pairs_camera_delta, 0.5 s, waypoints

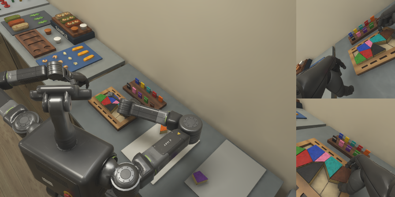R -108 71 1222, -27 53 80, 55 -60 58, 32, tips 15 14 124, 15 78 126, 6 45 62, -10 43 56, -22 42 51. L -367 -46 1216, -6 69 72, -63 54 -56, 38, tips 15 -10 124, 15 -83 126, 6 -44 74, -10 -40 66, -22 -39 60. Base. Camera 986, 6 -69 -73

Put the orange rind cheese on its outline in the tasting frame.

R: position x=+23 y=-6 z=-42 rotation rx=-0.3 ry=-5.7 rz=-7.8 grip=+9 thumb thumb_x=+0 thumb_y=-5 thumb_z=+0 index index_x=+0 index_y=+8 index_z=+0 middle middle_x=+0 middle_y=+0 middle_z=+7 ring ring_x=+0 ring_y=-2 ring_z=+8 little little_x=+1 little_y=-3 little_z=+6 | L: position x=+118 y=+43 z=-19 rotation rx=-1.1 ry=+10.0 rz=+10.6 grip=+1 thumb thumb_x=+0 thumb_y=+0 thumb_z=+0 index index_x=+0 index_y=-1 index_z=+0 middle middle_x=+0 middle_y=+0 middle_z=+0 ring ring_x=+0 ring_y=+0 ring_z=+0 little little_x=+0 little_y=+0 little_z=+0 | base forward=+0 left=+0 turn_left=+0.0
